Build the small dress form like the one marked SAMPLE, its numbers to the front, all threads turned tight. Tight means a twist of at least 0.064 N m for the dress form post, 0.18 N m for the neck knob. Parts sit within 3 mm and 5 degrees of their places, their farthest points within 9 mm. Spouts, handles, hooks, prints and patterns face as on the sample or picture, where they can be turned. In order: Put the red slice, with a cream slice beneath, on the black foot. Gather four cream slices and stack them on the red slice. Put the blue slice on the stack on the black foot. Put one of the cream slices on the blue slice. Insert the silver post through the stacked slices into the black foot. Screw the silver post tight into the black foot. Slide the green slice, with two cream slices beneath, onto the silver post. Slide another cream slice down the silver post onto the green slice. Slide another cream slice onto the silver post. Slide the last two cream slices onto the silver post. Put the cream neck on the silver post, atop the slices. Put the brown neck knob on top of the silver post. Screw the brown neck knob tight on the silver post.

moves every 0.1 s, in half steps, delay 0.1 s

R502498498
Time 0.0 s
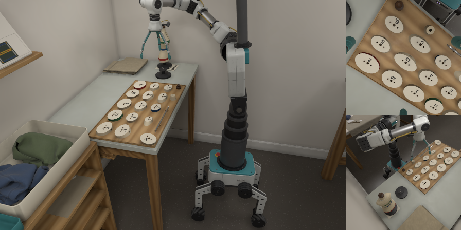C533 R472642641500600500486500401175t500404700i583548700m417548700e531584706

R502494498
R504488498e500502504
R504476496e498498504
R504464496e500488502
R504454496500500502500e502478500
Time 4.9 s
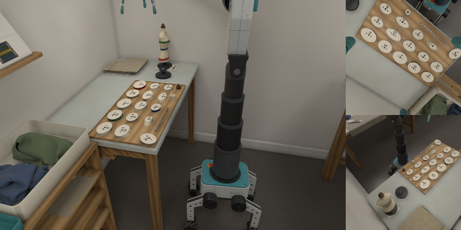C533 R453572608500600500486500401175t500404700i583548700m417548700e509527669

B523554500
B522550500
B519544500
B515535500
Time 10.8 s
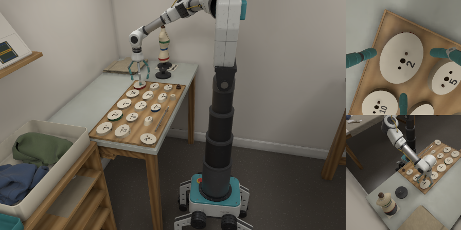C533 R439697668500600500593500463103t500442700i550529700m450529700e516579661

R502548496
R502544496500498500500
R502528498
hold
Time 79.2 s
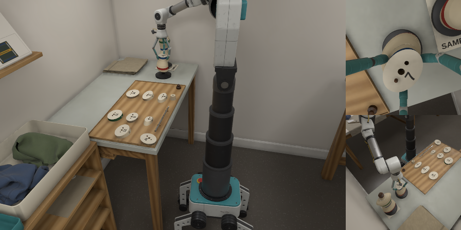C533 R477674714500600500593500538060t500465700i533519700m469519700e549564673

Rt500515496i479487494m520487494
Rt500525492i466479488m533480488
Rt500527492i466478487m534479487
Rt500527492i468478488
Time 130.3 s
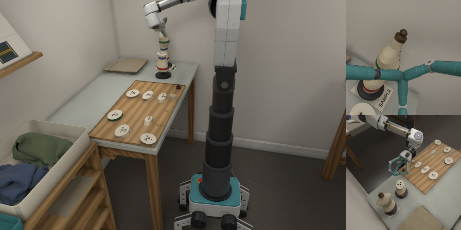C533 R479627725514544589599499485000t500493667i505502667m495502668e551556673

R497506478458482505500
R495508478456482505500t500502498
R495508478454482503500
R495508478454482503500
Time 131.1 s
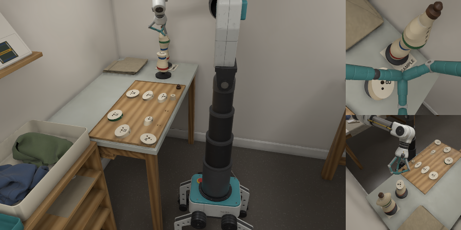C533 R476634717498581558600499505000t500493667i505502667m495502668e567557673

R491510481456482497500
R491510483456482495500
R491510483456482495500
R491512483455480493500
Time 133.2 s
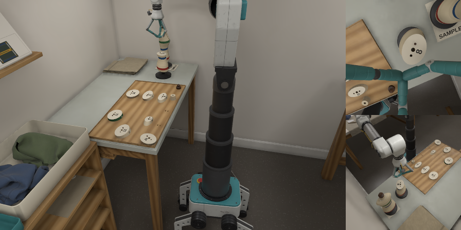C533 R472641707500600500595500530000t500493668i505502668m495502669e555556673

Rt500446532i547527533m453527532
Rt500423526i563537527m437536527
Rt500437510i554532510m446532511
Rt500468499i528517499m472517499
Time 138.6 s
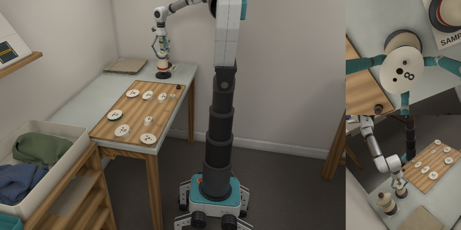C533 R477671714500600500595500531056t500464699i527520699m473519699e549561673

hold
Ri474477490m525477490
hold
Ri475476490m524476490
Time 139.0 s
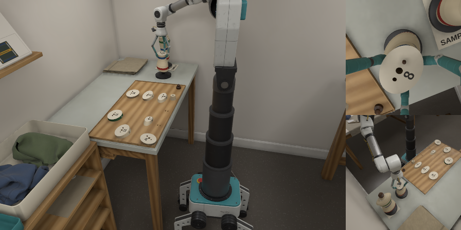C533 R477671714500600500595500531056t500463698i528519699m473519698e549561673

R500492494
hold
Ri476476490m523477490
hold
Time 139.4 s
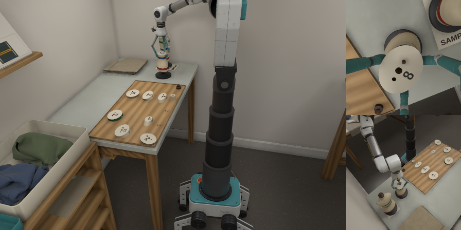C533 R477670714500600500595500531056t500462698i528518699m473518698e549561673

hold
Ri477476490m522477491
hold
R504494498
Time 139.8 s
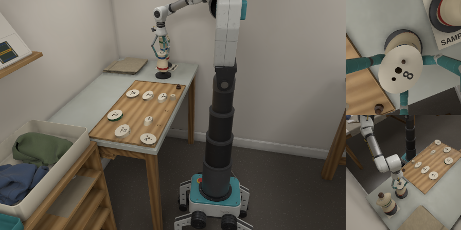C533 R477670714500600500595500531056t500462698i528517698m473517698e549561673

R506494498t500529493i478476491m521477491
R508494497
R508494497i479476491
R510494499
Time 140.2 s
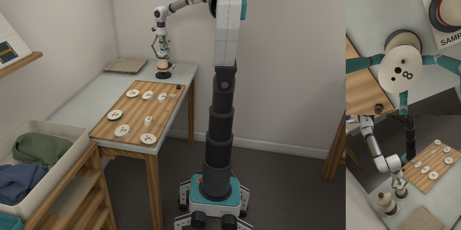C533 R477670714500600500595500531056t500461698i528517698m473516698e550561673

hold
R510494499i480476491m520477492
hold
hold
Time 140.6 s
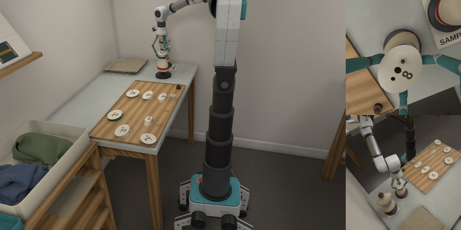C533 R478670714500600500595500531056t500460698i528516698m473516698e550561673

Ri481476491m518478492
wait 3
Ri482476492m517477492
R506496498
hold
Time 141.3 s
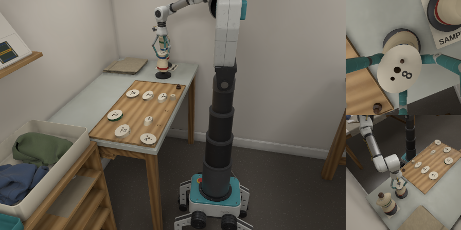C533 R478670714500600500595500531056t500460698i528515698m472515698e551561673

hold
Ri483476492m516478493
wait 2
R504498496
R504500496i484477492m515477493
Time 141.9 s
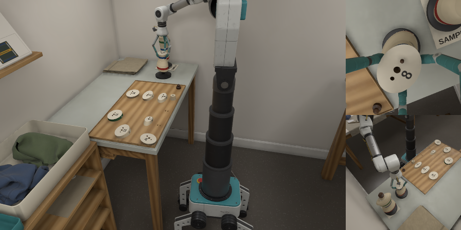C533 R479670714500600500595500531056t500459698i528514698m472514698e551561673

R504502496
R504504496
hold
hold
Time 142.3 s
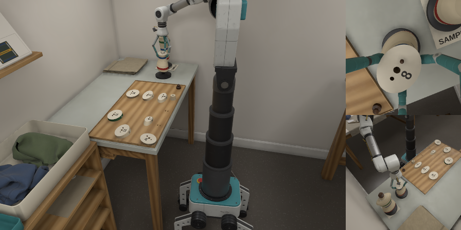C533 R479671715500600500595500531056t500459698i528514698m472514698e551561673

hold
R504498498t500516497i491489497m509489497
R504494498t500501500i500500501m500500501
Rt500499500i501500500m499500500
Rt500499500i502501500m499501500
Rt500499500i502501500m498501500
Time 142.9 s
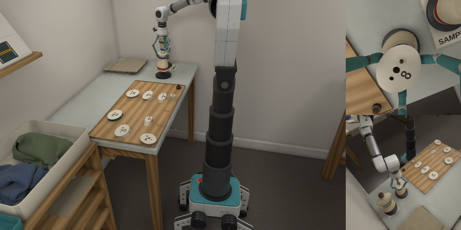C533 R479671715500600500595500531061t500456698i529516698m470515699e551561673

Rt500499500i503501500m498501500
Rt500495500i509505500m491506500
Rt500494501i508506501
Rt500497501i506505501m494505501
R502498494500498500500t500499501i504503501m496504501
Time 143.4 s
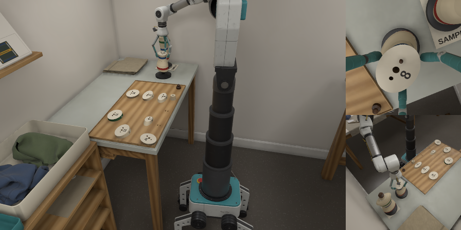C533 R479671715500600500595500531078t500450699i538521699m462520699e551561673

R500510494500494500500i504503500m496503500
R498522494500488500500t500501500i503502500m497502500
R498532494
R498536494500492502500
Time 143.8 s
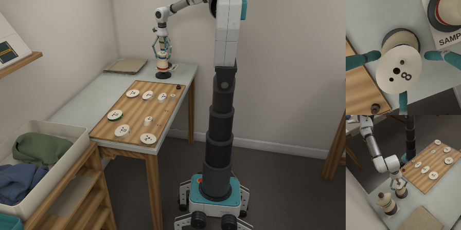C533 R479673714500600500594500535084t500450700i542524699m458524699e549562673

R500538496
R502534496
R502524496
hold
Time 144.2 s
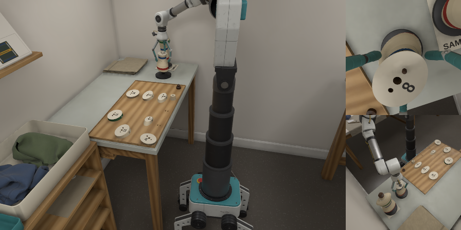C533 R478679714500600500593500537084t500451700i542524699m458524699e546564672

hold
hold
R504496496
hold
Rt500506500i495497500m505497500
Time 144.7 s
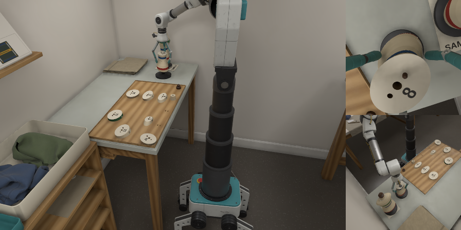C533 R478681714499600500593501537084t500451700i542524699m458524699e546564672

Rt500511500i490494500m510495500
R504496496500500498500t500512500i490494500m511494500
Rt500502500i499499500m501499500
Rt500509498i488493498m510494498
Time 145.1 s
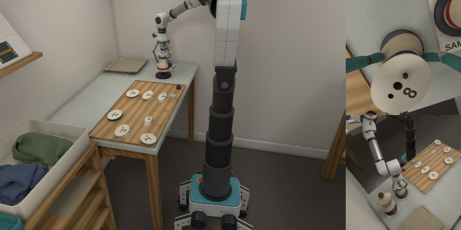C533 R478681714500600500593500537072t500457700i537521700m465521700e546564672

Rt500518496i477486495m520487495
Rt500524495i472483492m525484493
Ri475482493
Ri478481493m520484494
R504498496502504500500i479481494
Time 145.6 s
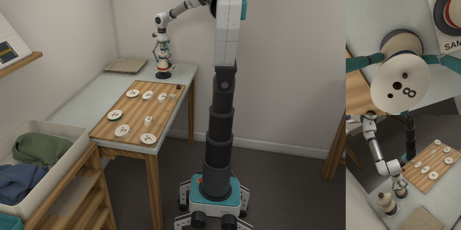C533 R478680714500600500593500537066t500458699i532521699m469520698e546564672

R504498498502506500500t500522496i479480494m519483495
R504498498500506500500
R504498498
hold
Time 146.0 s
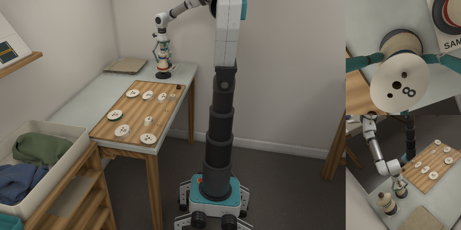C533 R478680714500600500594500535066t500457699i532520699m469520698e546564672

Ri480480494m517482495
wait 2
Rt500512498i490490497m509491498
Rt500501500i500501500m500501500
Rt500499500i501501500m499501500
Rt500499500i501501500m499501500
Rt500499500i502500500m498501500
Rt500498500i502501500m498501500
Rt500496500i506503500m492503500
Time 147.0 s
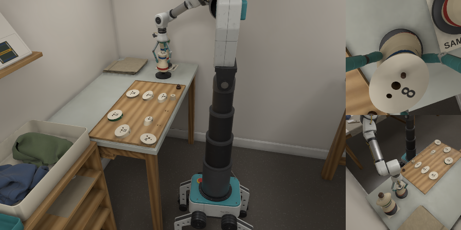C533 R478681715500600500594500534073t500453699i535521699m466522698e546564672

Rm493502501
Rt500499501i504501501
Rt500502501
R502486496
R502470496t500502500
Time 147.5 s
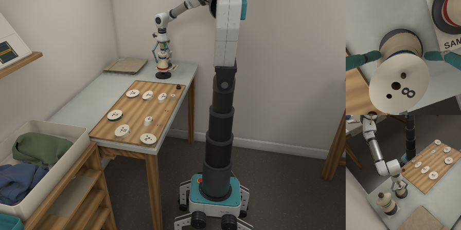C533 R478681715500600500594500534082t500451700i541524700m459524699e546564672

R502454494
R502444494
R500438494
R500438496
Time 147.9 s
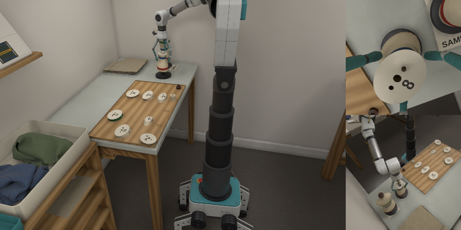C533 R478674714500600500594500534081t500453700i541523700m459524699e549562673

R502440496
R502442496
R504452496
hold
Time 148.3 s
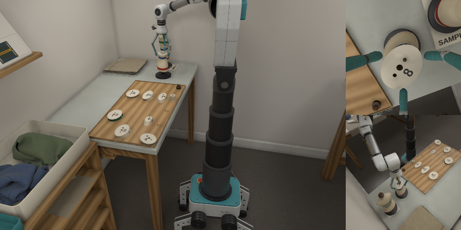C533 R478665714500600500594500534081t500453700i541523700m459524699e552560673

R502484496
hold
Rt500506500i495497500m505497500
Rt500511500i490494500m510494500
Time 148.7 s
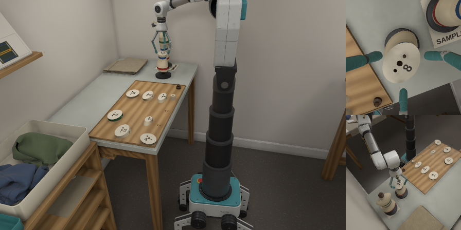C533 R478663714500600500594500534081t500453700i541523700m459524699e553559673

Rt500512500i490494500m510494500
Rt500509498i489493498m511493498
Rt500502500i499499500m501499500
Rt500500501i500501500m500500501
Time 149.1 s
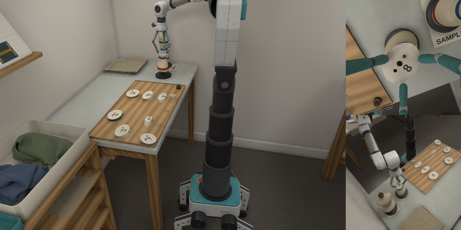C533 R478663714500600500594500534051t500467699i528516699m472516698e553559673

R504500496t500499501i502502501m498501501
R504506496
R504510496
R502514496
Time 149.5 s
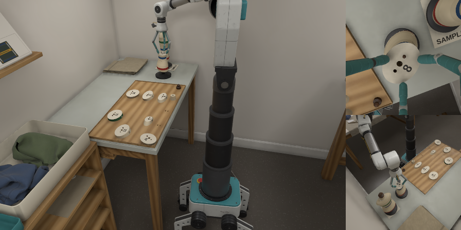C533 R478664714500600500594500534055t500466700i530517700m471517699e552560673

R502514496
R502516496i500499500
R502518496
hold
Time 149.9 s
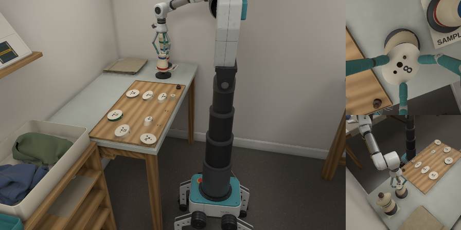C533 R478665714500600500594500534055t500466699i530518699m471517699e552560673

R504516498
R504516498i500498501
hold
Ri499497501m500499501
R504514498
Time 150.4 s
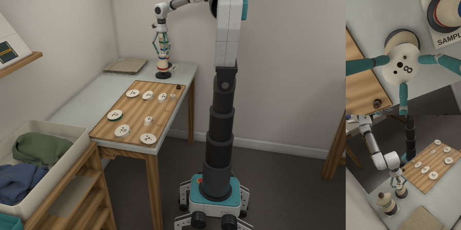C533 R478665714500600500594500534055t500466699i530518699m471517699e551560673

R504502498
R504488498
R502486498i499497501m500500501
Rt500497500i502499501m497502501
Rt500491500i508505500m493505500
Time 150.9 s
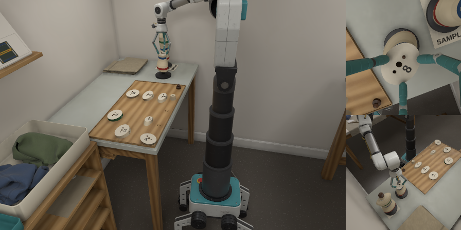C533 R478664715500600500594500534054t500466700i529516700m470516700e552560673

Rt500488500i511508500m489507500
R504494494i509507499
hold
hold
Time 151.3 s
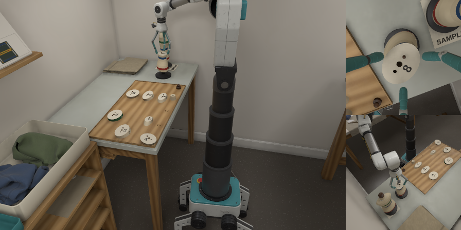C533 R478663714500600500594500534080t500454700i540523700m460523700e553560673

R502498496t500498500i502501500m499501500
R502510496
R500524496
R502536496500498500500
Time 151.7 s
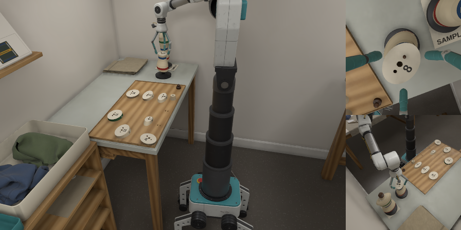C533 R478665714500600500594500534083t500452700i542524699m459524700e552560673

R502538496500494500500
R506538498502492500500
R506534498502492502500e478506499
R504524496e480506499
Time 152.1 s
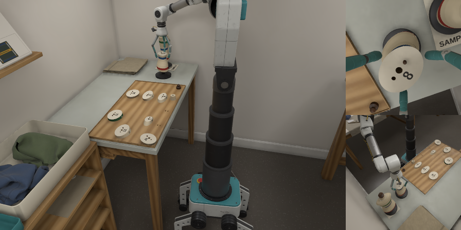C533 R478672714501600500593500538084t500452700i542524699m459524700e550562673

hold
hold
R504498496500500500500t500503500i498499500m502498500
Rt500508500i493496500m507495500
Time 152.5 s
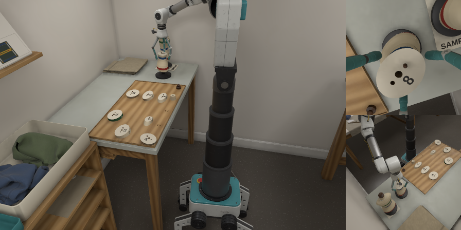C533 R478674714500600500592500539083t500452700i542524699m459524700e549561673

R504496496t500512500i490494500m510494500
Rt500512500i490494500m511494500
Rt500507500i490494500m511494499
Rt500502499i499499499m502499499
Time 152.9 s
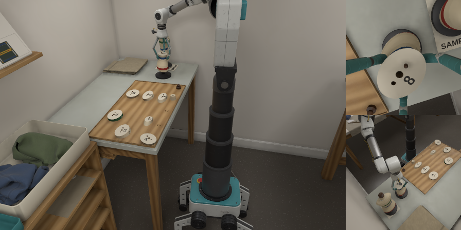C533 R478674714500600500592500539059t500463700i531518700m470518700e549561673

Rt500511497i488493497m512493496
Rt500521495i477487493m523486493
Rt500527493i469482490m529482490
Ri471481490
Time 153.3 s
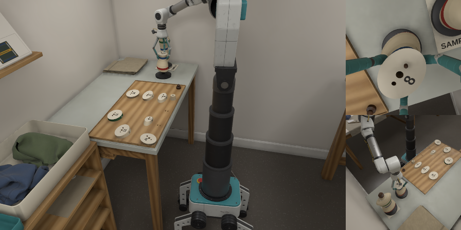C533 R478674714500600500592500539055t500464699i529518699m472517699e549561673

Ri475479491m527481491
Rm526481491
Ri476478491
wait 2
R504496498500504500500i477477491m525480491
R504496498500508500500
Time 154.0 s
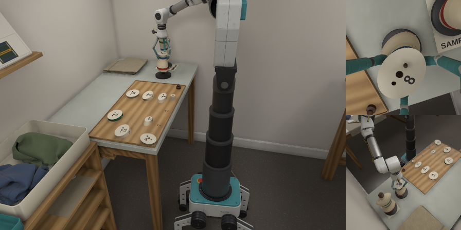C533 R478674714500600500592500538054t500464699i527518699m474517699e549561673

R504496498500508500500
R504496496500506500500m523479491
hold
hold
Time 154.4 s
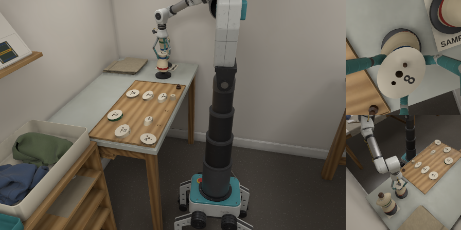C533 R479674714500600500594500535054t500463699i528517699m474516699e549561673

Ri477477491m522479491
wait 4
R500498496i478477491m521479492
hold
hold
hold
R502496496t500514498i489488497m510489497
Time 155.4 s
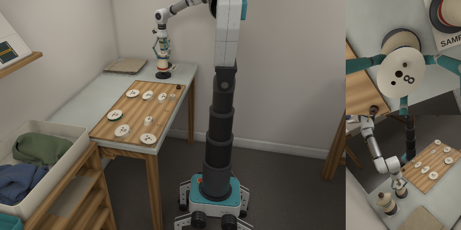C533 R478674714500600500594500535057t500461699i529518699m473517699e549562673

Rt500499500i500500501m500500501
Ri501500500m499500500
Rt500499500i501500500m499500500
Rt500499500
Ri501500500
Rt500495500i507503500m494503500
Rt500490500i513506500m485507500
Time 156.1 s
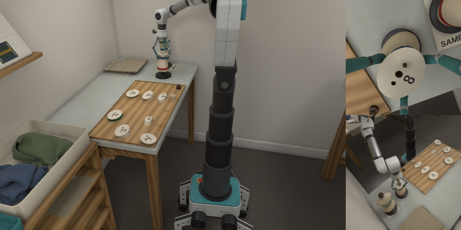C533 R478674714500600500594500535059t500460699i530518699m472518699e549561673

Rt500492500i510505500
Rt500497500m493503500
Rt500501500
hold
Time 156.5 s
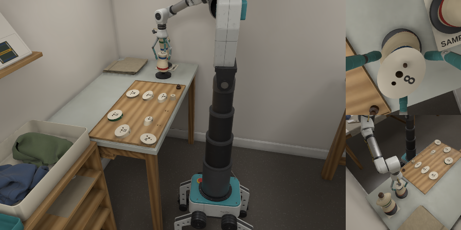C533 R478674714500600500594500535083t500452699i541524699m458524699e549561673

R502486496t500499500i502501500m499501500
R502466496
R502448496
R502434496
R504432496
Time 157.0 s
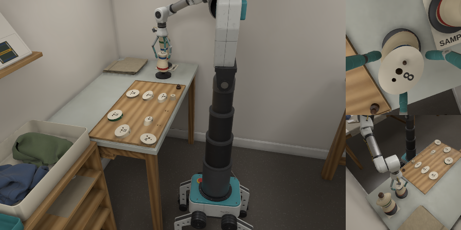C533 R478669714500600500594500535086t500451699i543525699m457525699e551560673

R504434496
R502446496
hold
R502482496
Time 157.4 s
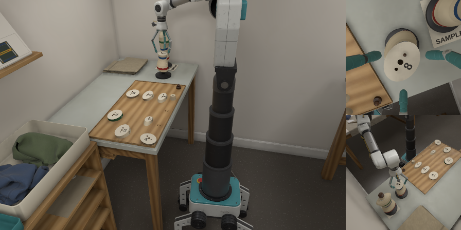C533 R478660714500600500594500535086t500451699i543525699m457525699e554558673

hold
hold
hold
R509484477
R517474457500502500500
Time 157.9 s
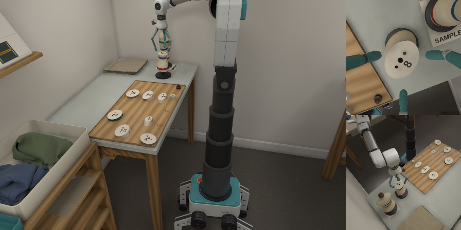C533 R478659714500600500594500535086t500451699i543525699m457525699e555558673

R529476424500504500500
R537484399500506500500
R542494383500506500500
R544500377500506500500
